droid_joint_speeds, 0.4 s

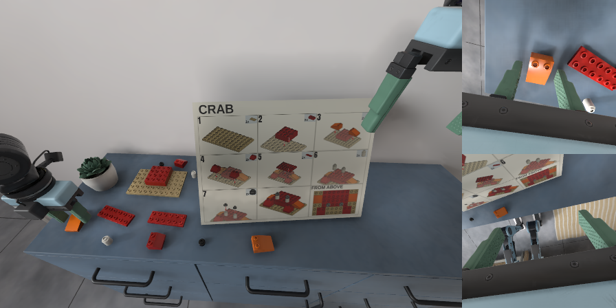R joints 155 48 -83 104 -63 112 -118, 458 -242 307, 0 0 -100, 0 -100 0, 110. L joints 134 80 -105 119 87 -83 40, 433 410 25, 0 0 -100, 4 -100 0, 48. Torso joints 252. Base. Camera 243 4 437, 73 4 -68, 5 -100 0

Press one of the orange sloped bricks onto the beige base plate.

[0.00, 0.00, 0.00, 0.00, 0.00, 0.00, 0.00, 0.00, -0.03, 0.00, -0.01, -0.01, -0.02, 0.03, 0.00, 0.56, 0.000, 0.000, 0.000, 0.000]
